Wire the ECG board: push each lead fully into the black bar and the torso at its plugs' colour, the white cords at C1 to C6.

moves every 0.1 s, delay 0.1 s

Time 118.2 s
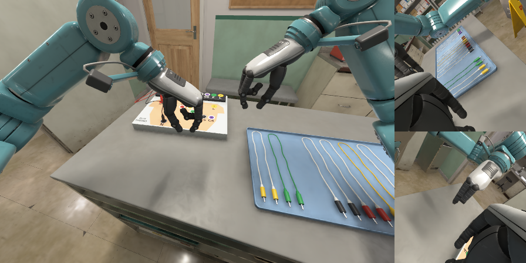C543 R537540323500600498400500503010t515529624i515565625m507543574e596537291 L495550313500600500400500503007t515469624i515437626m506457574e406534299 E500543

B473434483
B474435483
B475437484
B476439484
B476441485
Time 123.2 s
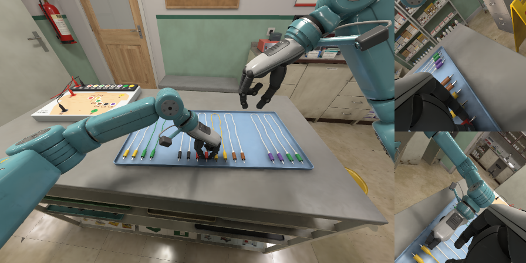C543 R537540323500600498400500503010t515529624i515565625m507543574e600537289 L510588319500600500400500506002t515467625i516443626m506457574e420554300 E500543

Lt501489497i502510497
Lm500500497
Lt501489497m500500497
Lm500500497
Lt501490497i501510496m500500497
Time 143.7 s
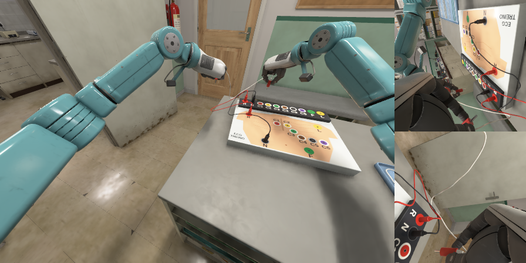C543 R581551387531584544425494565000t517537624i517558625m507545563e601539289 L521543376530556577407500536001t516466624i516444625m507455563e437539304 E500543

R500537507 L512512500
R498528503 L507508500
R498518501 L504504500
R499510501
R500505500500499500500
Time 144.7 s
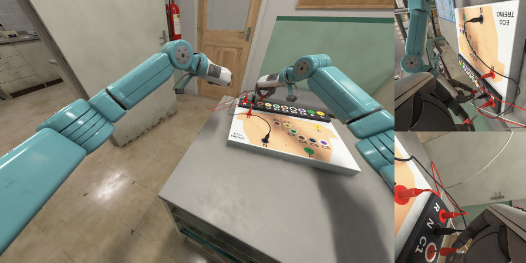C543 R581569390531584545424493565000t517537624i517558625m507545563e600548288 L527549376530556577407500536001t516466624i516444625m507455563e441541304 E500543

R500501499
R500504499499500499500
R500506499
R500506500
R501505500
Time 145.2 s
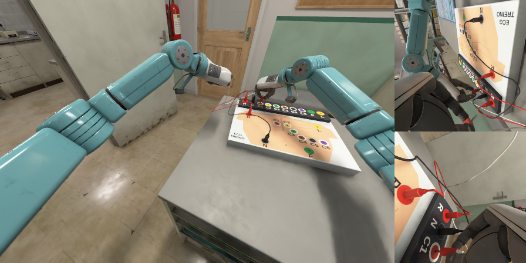C543 R581571390532584543424495565000t517537624i517558625m507545563e600548288 L527549376530556577407500536001t516466624i516444625m507455563e441541304 E500543

R500506500
R501507500
R501507500
Lt500490496
hold
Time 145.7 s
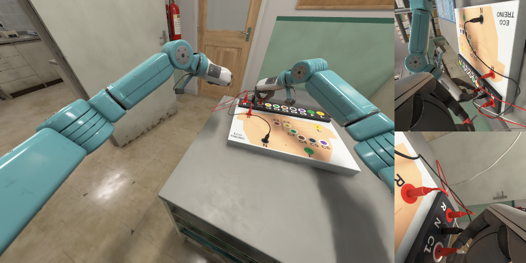C543 R581573390532584544424495565000t516537624i517558625m507545563e600549288 L527549376530556577407500536001t516466624i516444625m507455563e441541304 E500543

hold
Rt504515495i501485494
R500503500t503510497i501490497
R500501500t500502499i500498499
R500498501498500501500t500499500i501501500
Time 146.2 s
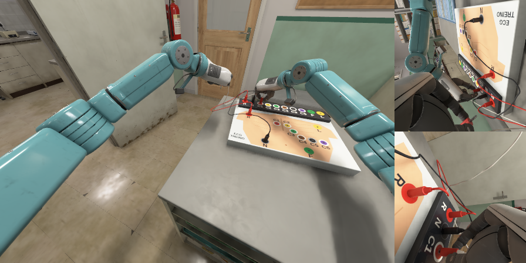C543 R581573390532584544424495565000t516537624i517559625m507545563e600549288 L527549376530556577407500536001t515465623i516444626m507455563e441541304 E500543

R500495502492501504500t500499500i501501500
R501492503487501507500t500498500i500502500
R500490503486500508500
R500493502486499507500
R499496500491500504500t500498500m500499503
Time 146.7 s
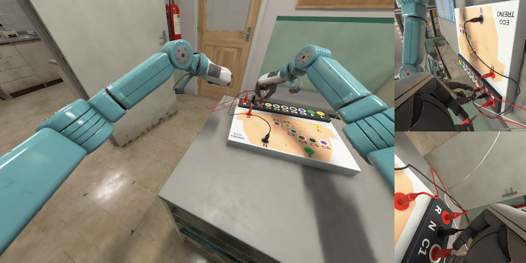C543 R581570390523593528424499565004t516534624i517561625m507545563e592541293 L527549376530556577407500536001t515465623i516444626m507455563e441541304 E500543

Ri499500500m500499506
Rt499498500
R502500500500500500500t499503500i499499500m500500509
Rt499505500i499496500
Ri500496500
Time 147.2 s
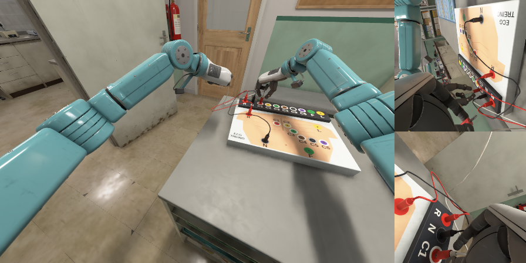C543 R581569390520595523424501565004t515533624i516561625m507543572e585535296 L527549376530556577407500536001t515465623i516444626m507455563e441541304 E500543

R500501500t500505500i500496500 Lt502491498
Rt500505500i500495500
Rt500505500
Rt500502499i500498499
Rt501506497i501494497m500500498
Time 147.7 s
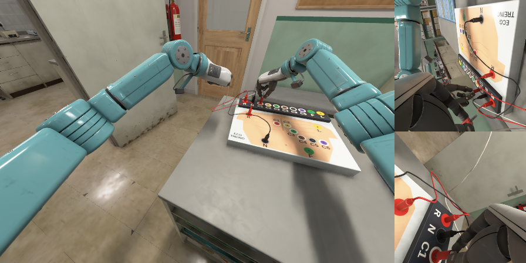C543 R581569390520595523424500565000t515538625i516557626m507544574e585535297 L527549376530556577407500536001t515465624i516444626m507455563e441541304 E500543

Rt502510496i502490496m500500497
R500500500m500500497
R500500500t501510497m500500497
R500502500t501508497i501492497m500500497
R500505500t500505499i500495499m500500497
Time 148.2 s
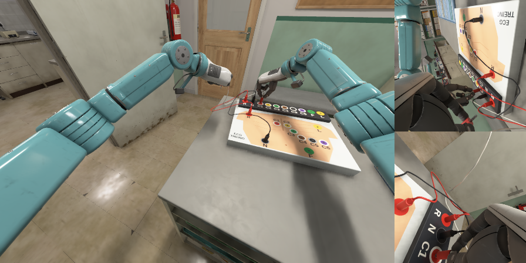C543 R581570390520595523424501565000t515539624i516556625m507544571e585535296 L527549376530556577407500536001t515465624i516444626m507455563e441541304 E500543

R501508499t500504499i500496499m500500497
R501511499t501505498i501495498m500500497
R502513499t502507498i501493498m500500497
R502514499t502506498i501494498 L500501501
R502514500
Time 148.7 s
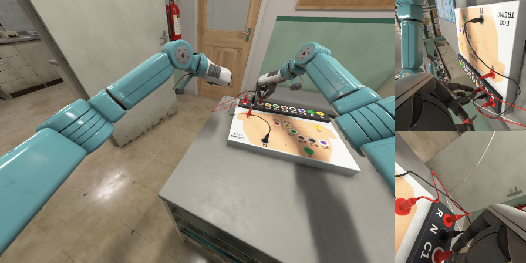C543 R580571390520595524424499565000t513539624i516556625m507544566e587538296 L527549376530556577407500536001t515465624i516444626m507455563e441541304 E500543

R502513501
R502511501m500500501
hold
hold
R502507500
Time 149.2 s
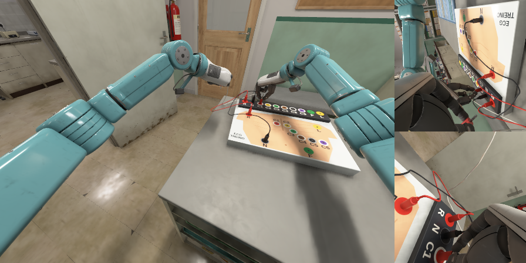C543 R580572390520595524424499565000t513538624i516555625m507544566e587538296 L527549376530556577407500536001t515465624i516444626m507455563e441542304 E500543

R501504500t502505499i501497499
R500501500t500502500i500499500
R500498500t500499500i500501500
R499495500t500498500
R499492500t500498500i500502500
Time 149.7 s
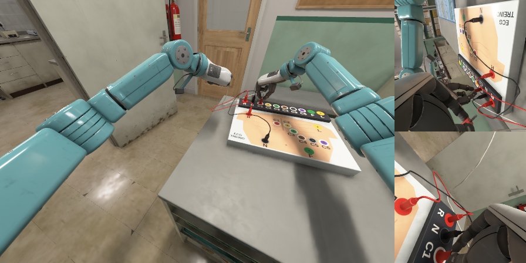C543 R580571389520595522424501565000t513537624i516557625m507544567e587538296 L527549376530556577407500536001t515465624i516444626m507455563e441541304 E500543

R498489499t500497500
R498486498t500494500i499506500m500500502
R499479496t501494500i499506500m500501503
R500470494i499505500m499501504
R503459491t501497500m499500502
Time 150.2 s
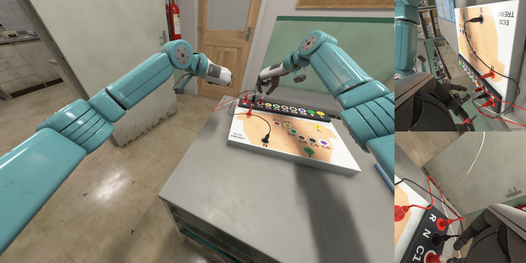C543 R580563388520595523424501565008t514531624i516562625m507545569e587535296 L527549376530556577407500536001t515465624i516444626m507455563e441541304 E500543

R505451487t501499500i500502500m500500502
R501449482499498500500m500500502e507473493
R491453477498495501500m500500502 L500500499500499500500
R474466474496492502500 L495500492501497500500
R459481472495489502500m500499501 L490501483501496500500
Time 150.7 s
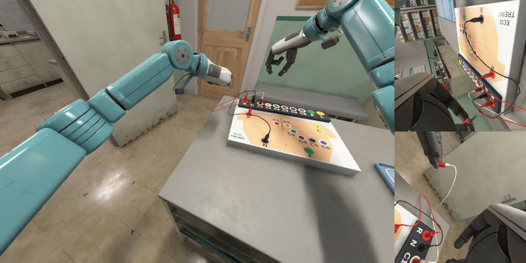C543 R577538379518596522421501562010t515529624i516565625m506545572e590523293 L527549375529556578406500535001t515465624i516444626m507455563e441541304 E500543

R449492471495487502500m500499501 L483501473501494500500
R447498472494487502500 L479501465502491500500
R446500472494487502500m500500501 L478501460502490500500
R445500473494487502500m500500501 L478501460501490499500
R446501473494487502500 L477501461501491499500
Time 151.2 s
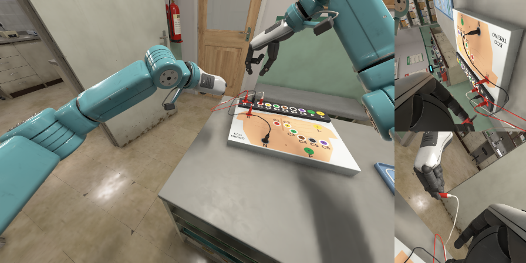C543 R550535365511598517409503542010t515529624i516565625m506544574e589525294 L516549359517553583402499521001t515465624i516444626m507455563e424545302 E500543

R447501473494487503500 L477501462502491500500
R447500473494487503500e480501506 L479500464502491500500
R447500473494487502500e476499506 L482500468501492500500
R448500474495487502500e474499506 L486500477500494500500
R451500476495488502500 L491501485500496500500
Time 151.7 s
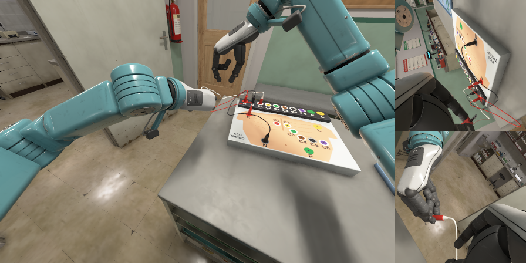C543 R521535351504600508402503519010t515529624i516565625m506544574e578527298 L504549341505550586400500506001t516465624i516444626m507455563e412549298 E500543

R460500480496490502500 L496501493
R468500484496492502500 L499500498500499500500
R478500488497494501500
R486500493
R494500497500499501500
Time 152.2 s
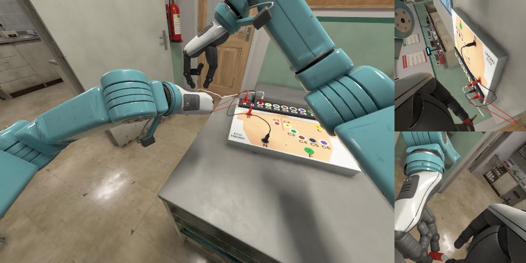C543 R504535342501600502400501504010t515529624i516565625m506544574e566526300 L503549338503550587400501503001t515465624i516444626m507455563e411549297 E500543

R498500499
hold
hold
R500506501499500500500
R501513501498499500500
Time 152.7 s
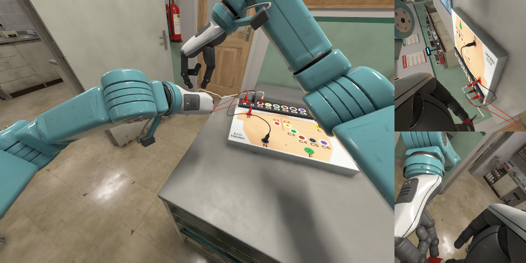C543 R502535342500600502400500503010t515529624i516565625m506544574e565527300 L503549338503550587400500503001t516465624i516444626m507455563e411549297 E500543

R501518501497499500500
R501519501497500500500
R500517501
R500514500
R500509500
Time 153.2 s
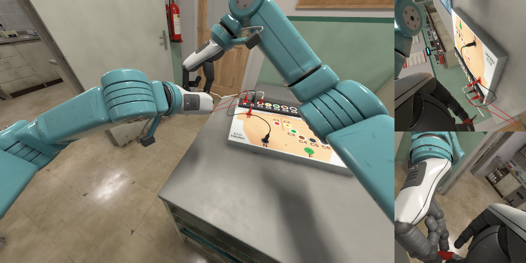C543 R502544342500600498400500503010t515529624i516565625m506544574e566532301 L503549338503550587400500503001t516465624i516444626m507455563e411549297 E500543

R501505500
hold
R500501500
Rt501503500i500498500
Rt500505500i500496500
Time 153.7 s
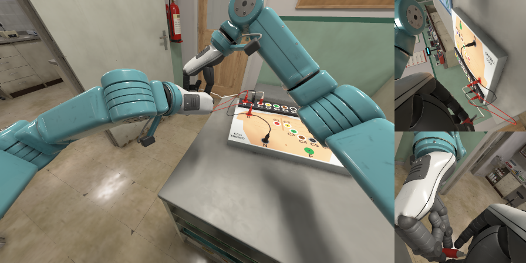C543 R503546342500600499400500503010t515529624i516565625m506544574e567534301 L503549338503550587400500503001t516465624i516444626m507455563e411549297 E500543

hold
Rt500504500i500496500
Rt500504500i500496500
Rt500504500i500496500
Rt500501500i500499500
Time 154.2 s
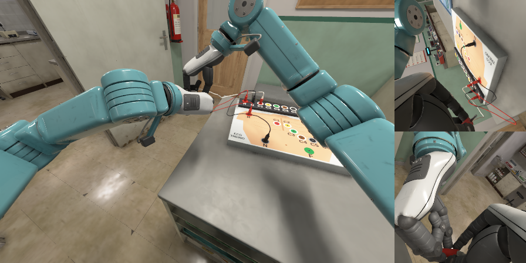C543 R503546342500600498400500503002t515535625i516560626m506544574e567534301 L503549338503550587400500503001t516465624i516444626m507455563e411549297 E500543

Rt501506498i501494498m500500499
Rt501512496i502489496m500500497
Rt502515494i503485494
Rm500500497
Rt501515495i502485495m500500497
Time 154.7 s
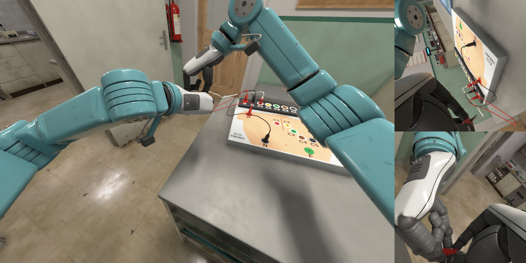C543 R503546342500600499400500503000t515536624i516558625m506544572e567534301 L503549338503550587400500503001t516465624i516444626m507455563e411549297 E500543

Rm500500497
Rm500500497
hold
Rt502515495m500500497
Lt500495499i501505499
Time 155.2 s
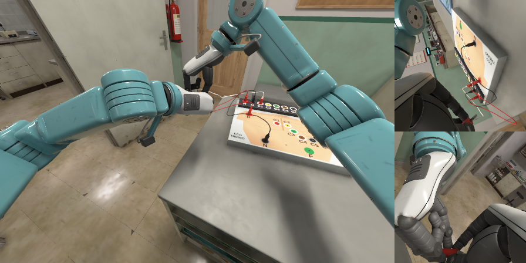C543 R503546342500600498400500503000t515536624i516558625m506544568e567534301 L503549338503550587400500503001t516465624i516444626m507455563e411549297 E500543

Lt501500500i500501500
Rm500500497 Lt500501500i500499500
Lt500502500i500499500
Lt500502500i500498500
Lt500503500i500497500
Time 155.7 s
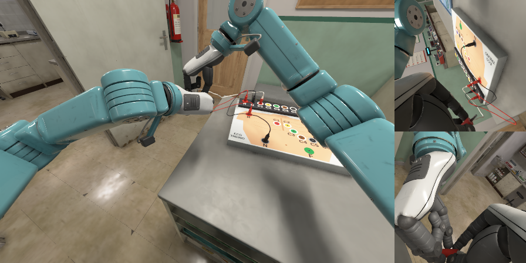C543 R503546342500600499400500503000t515536624i516558625m507544564e567534301 L503549338503550587400500503004t516467624i516442626m507455563e411549297 E500543

Li499496499
Lt500501500i499496500m500500502
hold
Li500498500m500501507
L500499497t500501500m500501504
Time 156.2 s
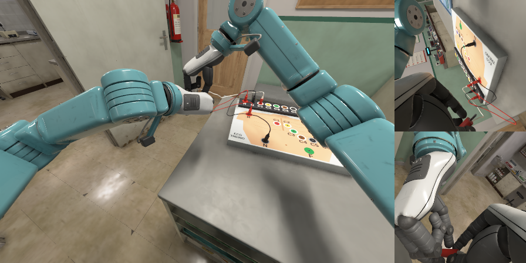C543 R503546342500600498400500503000t515536624i516558625m507544563e567534301 L503549338503550587400500503008t516469624i515437626m507455565e411549297 E500543

L500496493m500502505
L499492487m500501504e500490501
L499488480
R503500500 L491488479
R508501501501501499500 L478491484500500501500m499500502
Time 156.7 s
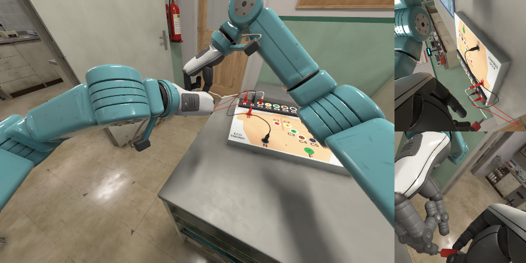C543 R503546342500600498400500503000t515536624i516558625m507544563e567534301 L502545331503550587400500503008t516470624i515436625m507458572e411546298 E500543

R516503503503502499500 L471495492m499499502
R526505504505503499500 L473498497
R538506506507504499500 L487501503500501500500m500499501
R549508507509505498500e543510490 L505503509499502500500
R556510508511506498500e548511485 L520504515499504500500
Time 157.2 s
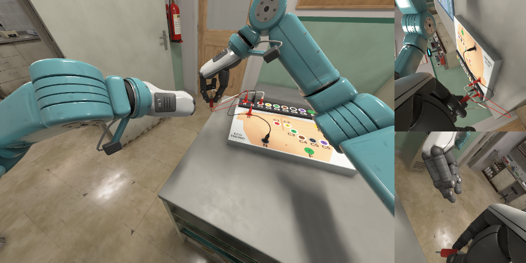C543 R516548344502600507400502508000t515536624i516558625m507544563e577538299 L491544329503550587400500504009t516470624i515436626m506457574e400545293 E500543

R560510509512506498500e548513481 L531505521499506500500
R561510509512506498500e545513478 L537507525499507501500
R561511509511507498500e543512475 L542508529498508501500
R562511509511507498500 L546508531498509500500
R562511509512507498500 L547508531498510500500
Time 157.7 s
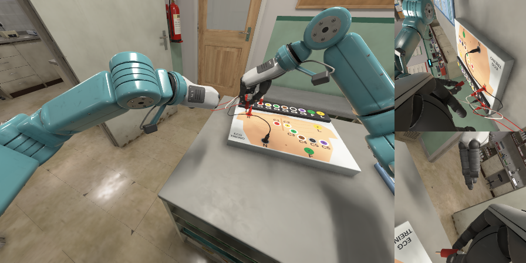C543 R549553349508596528402502521000t515536624i516558625m507544563e602544288 L510548341513553584401499516009t516470624i515436626m506457574e413546299 E500543

R561511509512507498500 L545508530499510500500
R561511509512506497500 L543508529499509500500
R557515509511506497500 L539507526499508500500
R549521509510506498500 L533505522499507500500
R534526507507504499500 L524503517499505500500
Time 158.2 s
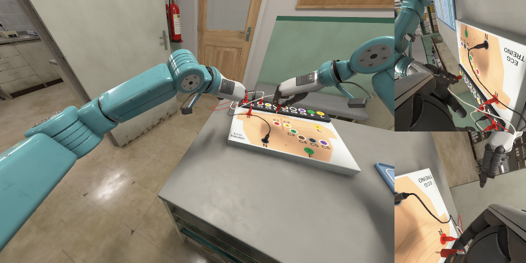C543 R581560353517587546405501533000t515536624i516558625m507544563e618550271 L534552356525556579405499531009t516470624i515436626m506457574e433545303 E500543

R514529505 L515502511500503499500
R501525503 L508502506
R497517502
R499509500 L501500500500500500500
hold
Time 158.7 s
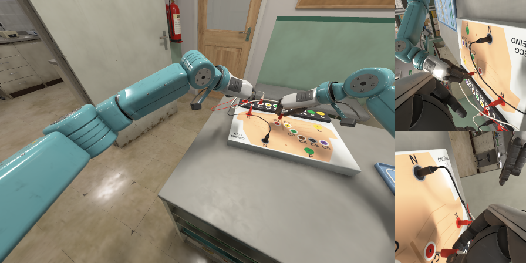C543 R587571355518585549406500535000t515536624i516558625m507544563e622555264 L540553360529556578406500535009t516470624i515436626m506457574e442544304 E500543

R500501500
hold
hold
hold
R500502499501500503500
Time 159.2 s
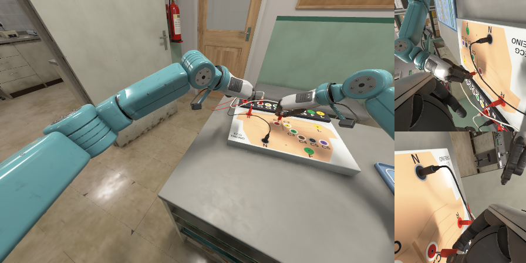C543 R587572356519585549406500535000t515536624i516558625m507544563e622556263 L540553360529556578406500535009t516470624i515436626m506457574e442544304 E500543

R501504499502500505500
R501505499501500504500
R501505500
R500505500
R500506500
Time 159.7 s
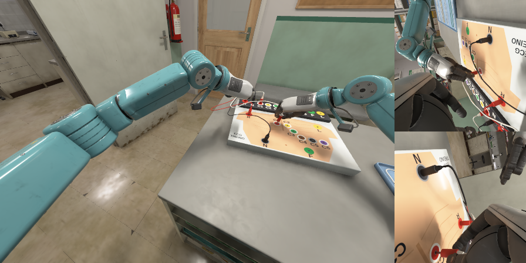C543 R587574355514585551406495535000t515536624i516558625m507544563e623557261 L540553360529556578406500535009t516470624i515436626m506457574e442544304 E500543

R500506500
R501507500
R501507500
hold
hold
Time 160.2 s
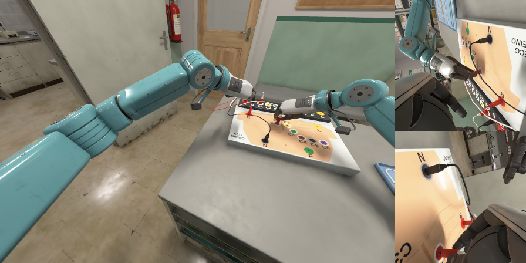C543 R587576355514585551406495535000t514537624i516558625m507544563e623558261 L540553360529556578406500535009t516470624i515436626m506457574e442544304 E500543

R500501500t503511497i502489496m500501499e502497499
R500499501499501500500t501504499i501496499m500501500
R500496502493501501500t500499500i500501500m500499500
R500493503486500502500t499499500m500499501
R500491504484500502500t499498500i499502500
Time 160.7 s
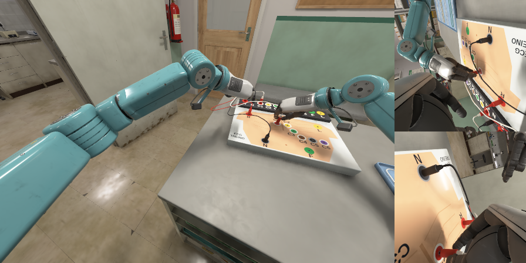C543 R587575355514588545407496536002t515535624i516560626m507544563e622556262 L540553359529556578406500535009t516470624i515436626m506457574e442544304 E500543

R499492503484500502500t500498500
R500495502490500501500i500502500
R500498501t500498500m500499503
Rm500499507
R500500500500500500500t501504500i500496500m499500510
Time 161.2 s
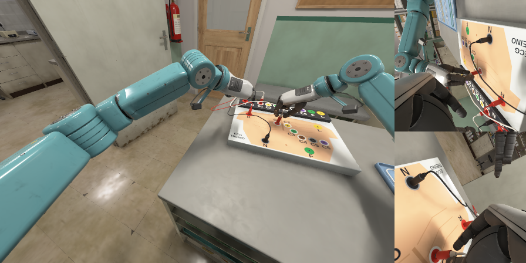C543 R587573356511595528407500536005t514532624i516562626m507543565e617552272 L540553359529556578406500535009t516470624i515436626m506457574e442544304 E500543

R500500500t501506500i500494500
Ri501494500
Rt500505500i501494500
Rt500501500i500496500
Rt501504498i501494498m500500499
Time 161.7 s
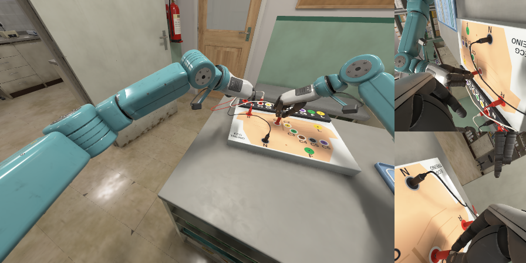C543 R586573356511595528407500536000t515537625i516557626m506544574e617552272 L540553359529556578406500535009t516470624i515436626m506457574e442544304 E500543

Rt501509497i501491496m501500497
Rt501512496i502490496
Ri502489496m500500497
R500502500m500500497
R501505499m500500497
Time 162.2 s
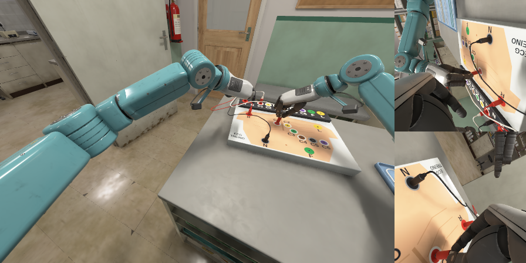C543 R587573356511595528407500536000t515538624i516555626m506544571e617552272 L540553359529556578406500535009t516470624i515436626m506457574e442544304 E500543

R501508499m500500497
R502511499
R502513500m500500497
R502514500
R501515500
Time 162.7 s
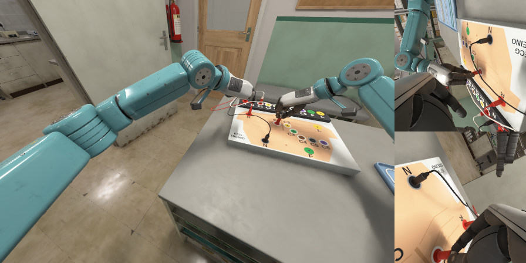C543 R587574356510595530407499536000t514538624i516555626m506544567e617553272 L540553360529556578406500535009t516470624i515436626m506457574e442544304 E500543

Rm500500497
R501512500t502507498i501493498m500501498
Rm500501500
hold
Rm500499502
